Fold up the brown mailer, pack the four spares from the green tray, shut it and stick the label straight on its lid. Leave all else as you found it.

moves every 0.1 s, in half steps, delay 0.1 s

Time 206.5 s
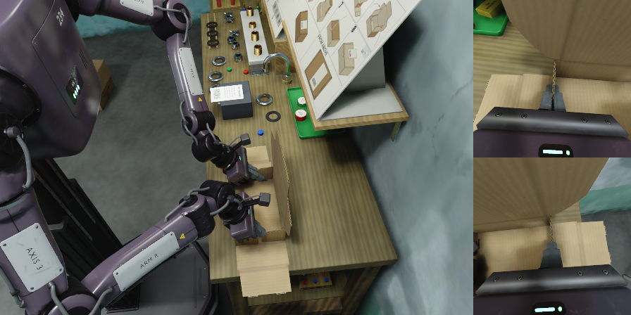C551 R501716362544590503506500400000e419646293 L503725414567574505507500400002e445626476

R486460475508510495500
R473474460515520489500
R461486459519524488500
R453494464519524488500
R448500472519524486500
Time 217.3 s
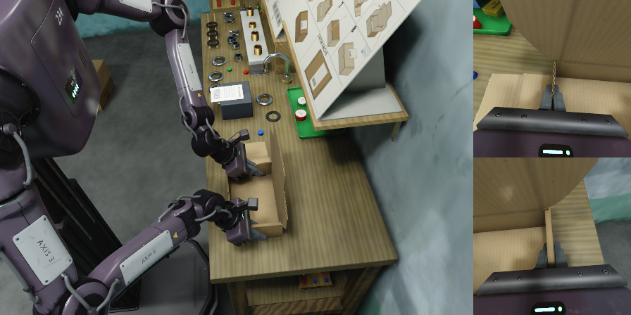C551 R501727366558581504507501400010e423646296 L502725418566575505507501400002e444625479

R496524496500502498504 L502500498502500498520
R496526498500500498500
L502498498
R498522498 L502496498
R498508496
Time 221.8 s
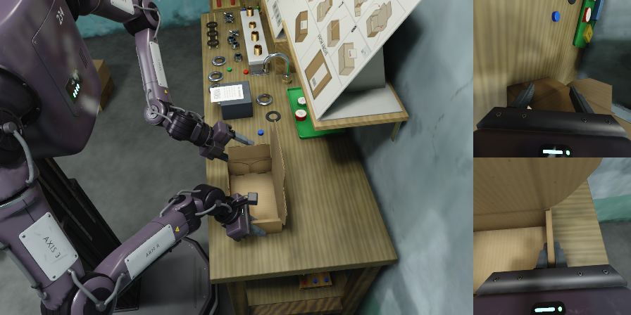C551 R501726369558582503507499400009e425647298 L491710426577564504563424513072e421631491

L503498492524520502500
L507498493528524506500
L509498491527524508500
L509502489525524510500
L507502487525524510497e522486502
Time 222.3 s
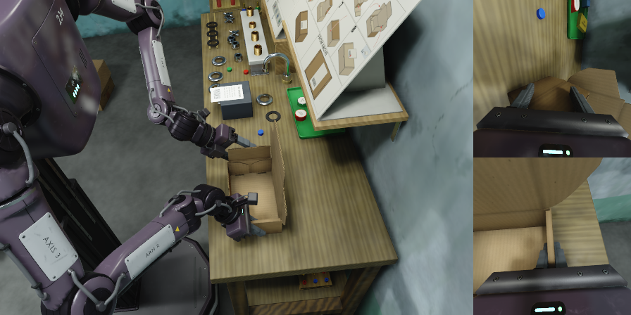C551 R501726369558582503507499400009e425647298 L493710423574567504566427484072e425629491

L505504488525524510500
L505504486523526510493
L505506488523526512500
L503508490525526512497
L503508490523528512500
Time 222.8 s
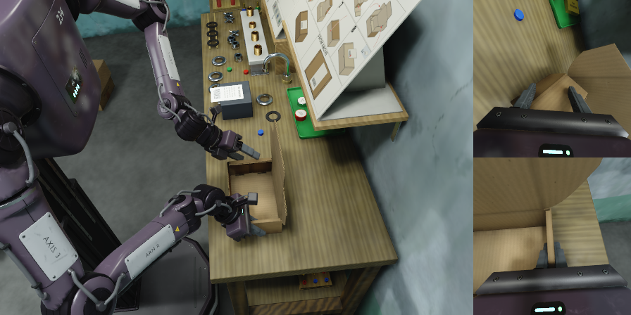C551 R501726369558582503507499400009e425647298 L495711421568573503565441453062e429626490

L503508490521528512496
L501510494523528510500
L501510494523528510495e517494493
L501510494521528510500
L500512496521528508495
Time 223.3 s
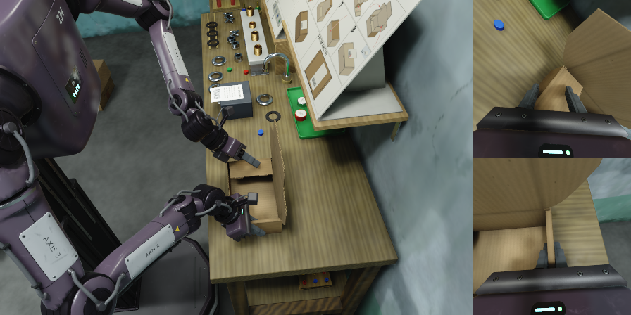C551 R501726369558582503507499400009e425646298 L496713419562579503554460426053e432625490

L501514494522528506500
L500516496520528506495
L502516498519528508500
L502518498520530506497
L504520498520530504500
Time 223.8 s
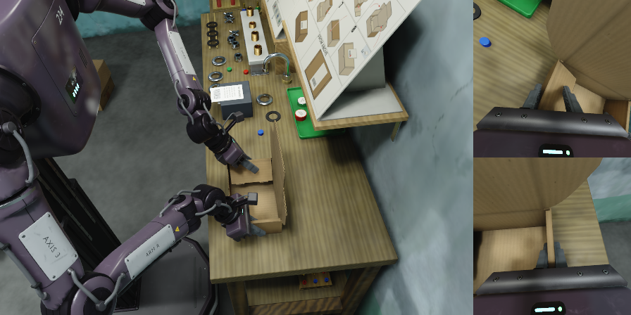C551 R501726369558582503507499400009e425647298 L497717418557582502533479408041e436624488

L504524498520528502500e527494484
L504524500520528498497
L504522502522526498500
L501516512528516500500
L500508522532506503500
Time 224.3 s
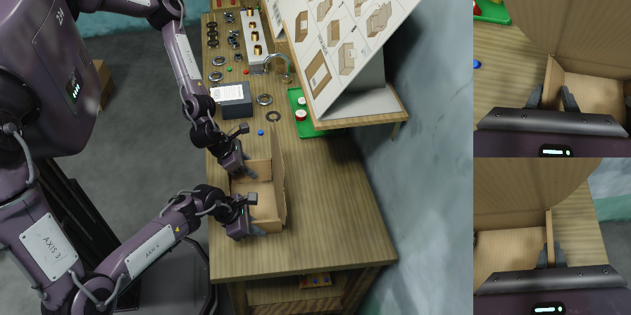C551 R501726369558582503507499400009e425647298 L498723418558581504508499400038e442623483

L498504518522500502500
L499500508
hold
L499502508502500500462
hold
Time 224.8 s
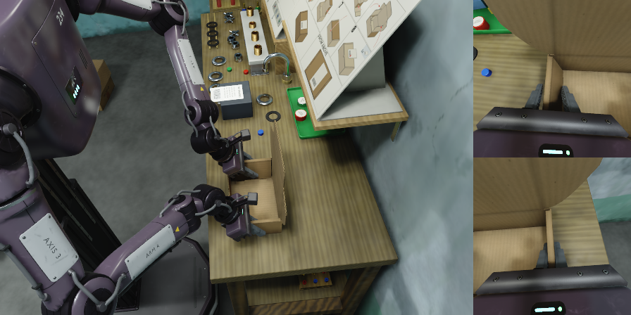C551 R501726369558582503507499400009e425647298 L498723420557581513506512401038e443624481

hold
hold
hold
hold
L500504496504498500500
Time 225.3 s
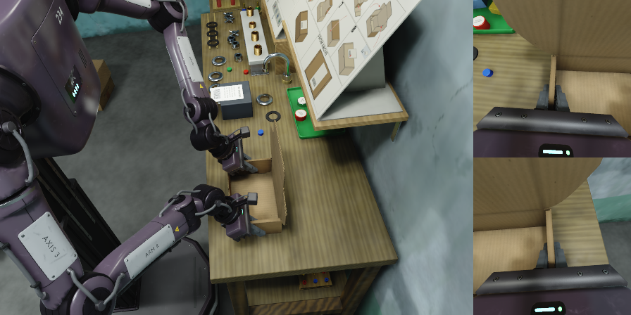C551 R501726369558582503507499400009e425647298 L498723421558581509505507400010e443623483

L500504498496496502500
L500504500486496501500e493494511
L500504500490496501500
hold
L500504500
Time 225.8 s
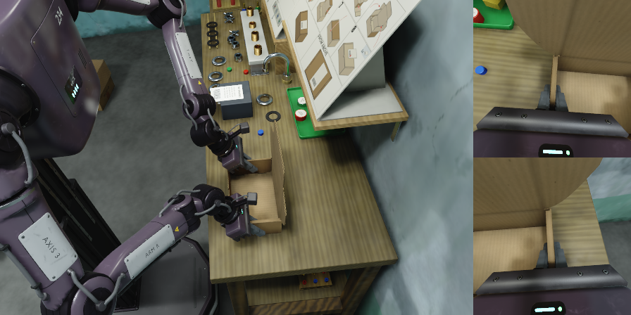C551 R501726369558582502506499400009e425647298 L498723421558581504506500400008e442621485

hold
L500504500496498502510
L500504500496498502504
hold
hold
L500498500496500500500
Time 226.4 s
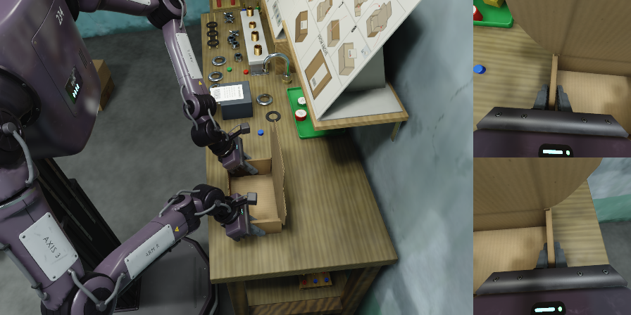C551 R501726369558581503506499400009e425647298 L498724421558582503506499400015e442622485

L500498502
L500500502500500500497
L500506502500498500497
L500512500500500500497
L500514500500500500500
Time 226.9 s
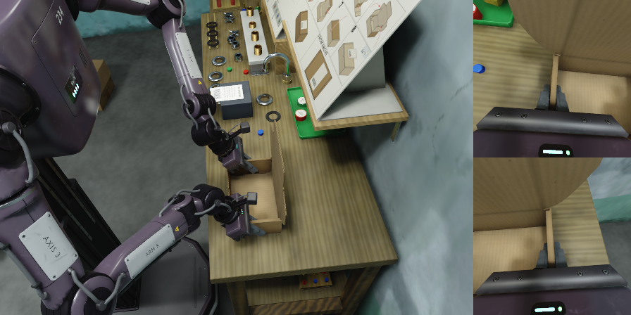C551 R501726369558581503506499400009e425647298 L498724421558581502507498400009e441622485

L500518500
L500522500
L498526498
L498532498
L498538498
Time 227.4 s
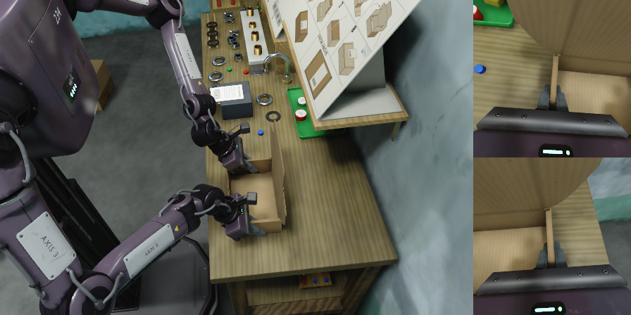C551 R501726369558581503506499400009e425647299 L498724421558581503507499400009e441622485

hold
hold
hold
L498520500498500500504
L498508500
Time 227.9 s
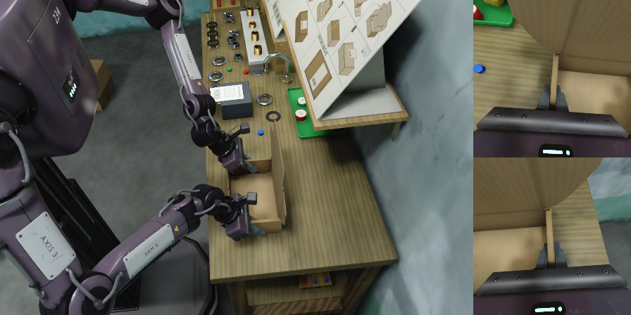C551 R501726369558581503506499400009e425647299 L498724421558581503507499400009e441622485

hold
L500508498
L498504496e506498495
L496510498
L498514498
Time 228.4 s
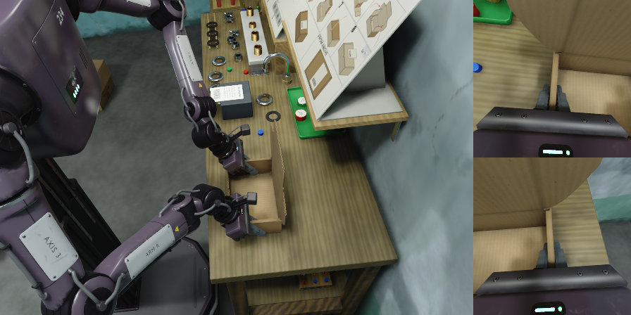C551 R501726369558581503506499400009e425647298 L498726421558581502507498400013e442623484

L498516500
L498516500
hold
hold
R498510498500500498515 L500510502500500498511
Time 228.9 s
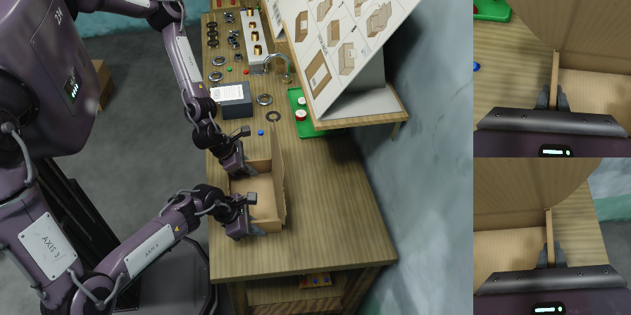C551 R501726369558581503506499400009e425647298 L498727421557582502507498400013e442623484

R498512498502502498500 L500506500
R498510498502502498500 L502500500
R498508498 L502494500
R498496498 L502484500
R498478496 L498470500
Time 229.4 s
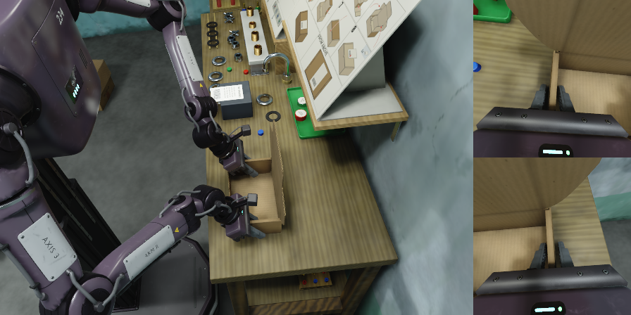C551 R501726369557582504506500400024e424647298 L498725421557582502507498400024e441623485

R488446497 L486444499e496474526
R476424498500500498503 L476422502e489466537
R476434494 L475412514e478462546
R485452491500498498500 L479412530500500500534e468458551
R491458485502486498500 L489426553500498502500e457456555
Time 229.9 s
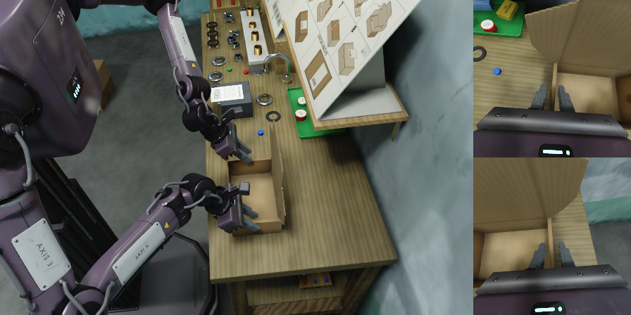C551 R497711368558581504506501400027e423643290 L493705424558581502507498400024e436613496

R494454479504472496500 L498444574500496504500e451456552
R496452474504464494500 L507462587500496504500e454454546
R497452468505464492500 L516472592500496504500e459456535
R499456464506464495500 L528480591500494504500e468464525
R503458462506464495500 L539486588500494504500e479472516
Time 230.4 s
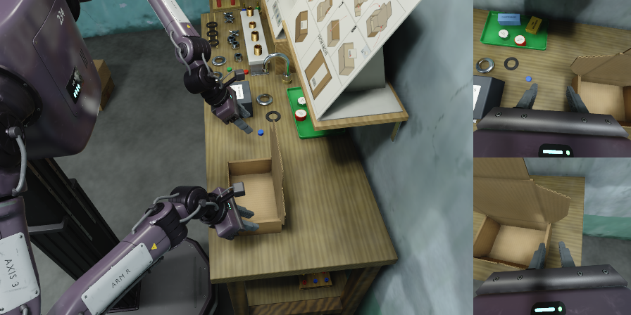C551 R496699361558578523534503406027e418634276 L496695445555583503510497401058e425603506

R505460462504464494500 L549490584500494504500e489480509
R507458464504464494500 L555492581500494504500e500486504
R509456469506464497500 L562494576500496504500e512494497
R512454473506464497500 L571494566500496504500e527500490
R518452479504464494500 L578496555500494502500e542504481
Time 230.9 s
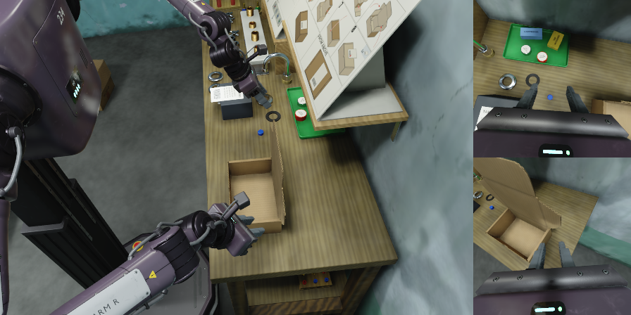C551 R498688352549574546564505423027e419615262 L511693468551586505515497401058e423597509

R521452488504464494500 L582496547502494502500
R524450496506464495500 L575496537502496504500
R526452502506464495500 L560498527500496504500
R528452504506464495500 L533498515
R528452506506464495500 L508498505500498500500
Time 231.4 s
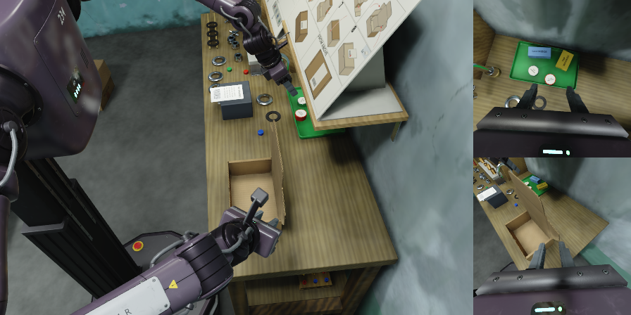C551 R506673350532568566588505453027e425607260 L532692478548587508520498402058e435599503

R526450506504464494500
R526452506504464494500
R522462506504464494500
R516474505504468494500
R506486503504480496500
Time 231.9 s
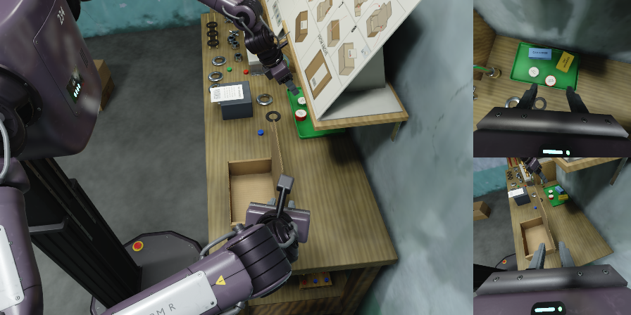C551 R513662352511563577599501485027e438610266 L532692479548587508520498402058e435599502

hold
hold
hold
hold
R500500500
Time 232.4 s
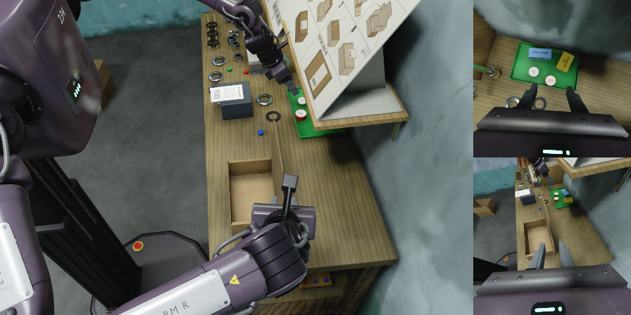C551 R513662352509562578599500488027e438610266 L531692479548587508520498402058e435599503

R500502500
hold
hold
hold
R496502498 L498502502
R498514500e508514503 L498512500e506514497
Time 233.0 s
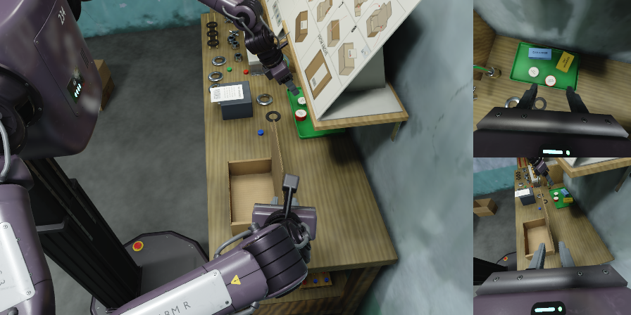C551 R513662352509562578599501488027e439610267 L532692478548587508520498402058e435599503

R498530500e508530503 L498528500e506532497
R498542500e506542504 L498542500e506542497
R500546500e506544504 L498548500e506544495
R498544500e506544504 L498546500e506546495
R496538500e506544504 L496540500e504544496
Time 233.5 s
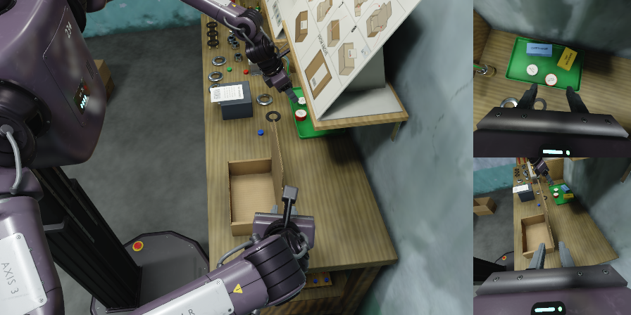C551 R513671352509562578599501488027e439618267 L532701479548587508520498402058e436607502

R496538500e506542504 L498536500e504542496
R498536500e506540504 L498534500e504540496
R498534500e506540504 L498532500e504538496
R498534500e506538504 L498532500e504538496
R498530500e506536503 L498530500e504536498
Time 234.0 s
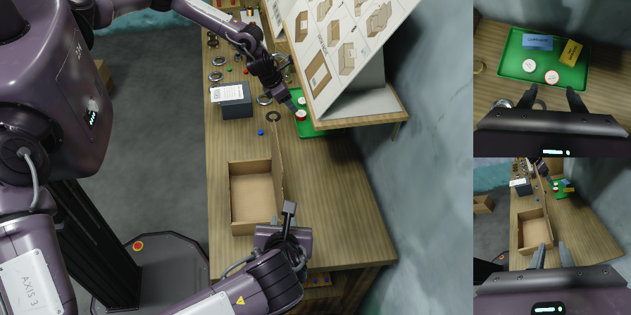C551 R513683352509562578599501488027e439631267 L532713479548587508520498402058e435621502

R498520500e506534501 L498520500e504530500
L498506500
hold
hold
hold
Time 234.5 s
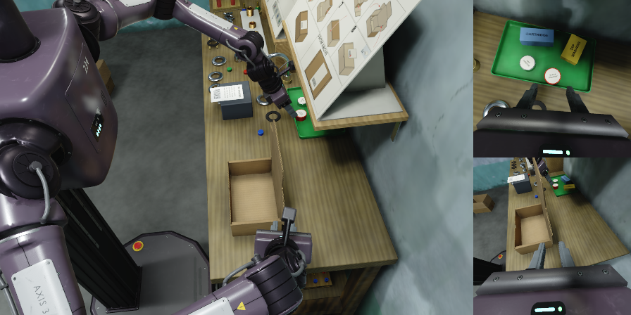C551 R513687351509562578599500488027e439635266 L532717479548587508520498402058e435624503

hold
L524520504502500498500
L548538506506502499500
L544544506
L530536505
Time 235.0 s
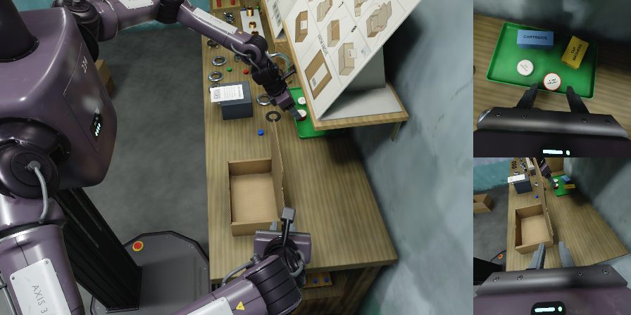C551 R513687352509562578599501488027e439635266 L539723479549587510519500402058e442628497

L512520503
L502502502500500498500
L496498502
L496498500500500500497
L498500500
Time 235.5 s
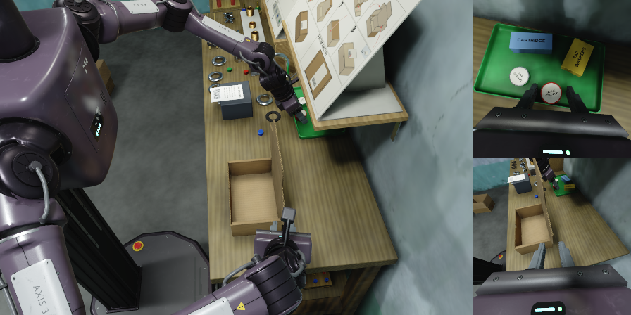C551 R513687351509562578599500488027e439635266 L541726480549587510519500402058e443630495

hold
hold
hold
L496498500500500500497
L498498500
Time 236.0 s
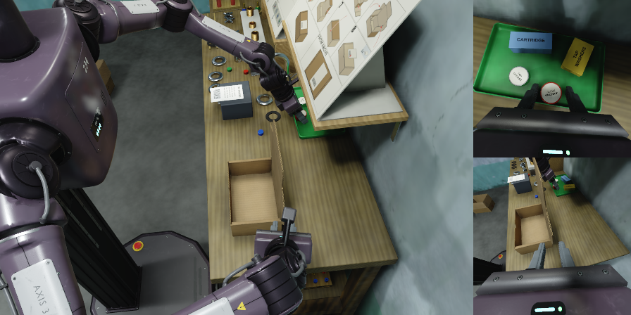C551 R513687352509562578599501488027e439635266 L541727480549587510519500402052e444630495

L498498500500500500497
hold
L498498500500500498497
hold
L498498500500500500497
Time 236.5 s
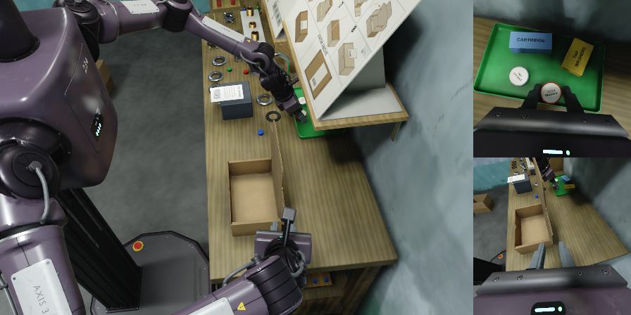C551 R513687351509562578599501488027e439635266 L541727480549586510519500402046e443630495

L498498500
L498498500500500500497
hold
L498498500500500500497
hold
hold
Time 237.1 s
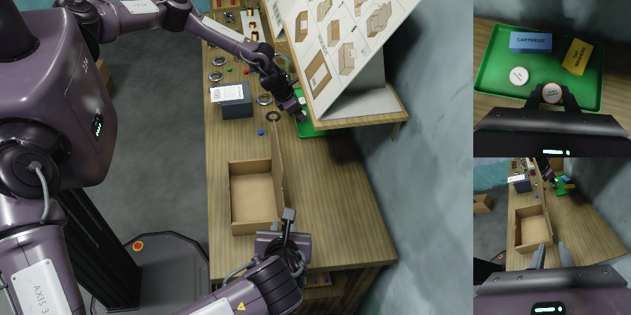C551 R513687352509562578599501488027e439635266 L542727480549587510519500402039e443630495

L498498500500500500496
L498498500500500500509
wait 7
Le492522495
Le484536495
L496500502e483538492
Le485536489
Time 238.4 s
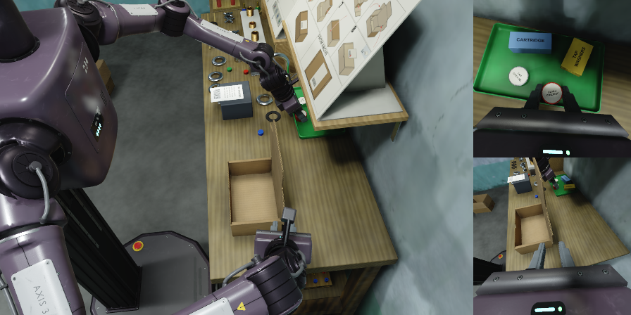C551 R513687351509562578599501488027e439635266 L542727480549587510519500402039e440636494

Le487536487
Le487536487
Le487538485
Le487536483
Le488536479
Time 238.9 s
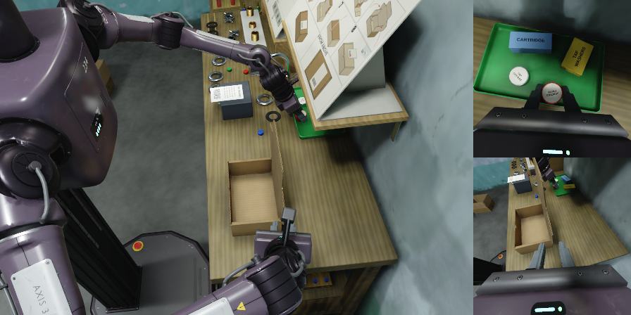C551 R513687351509562578599501488027e439635266 L541727480549587510519500402039e435645492

Le488536477
Le488536475
Le490536473
Le490536471
Le491534467
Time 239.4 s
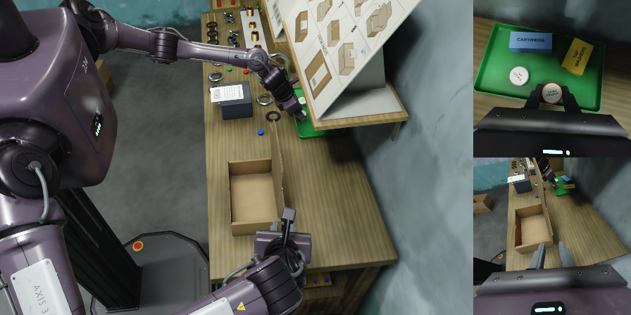C551 R513687351509562578599501488027e439635266 L541727480549587510519500402039e431655486

Le491532465
Le493532463
Le493532461
L500498500e495528459
Le497526460
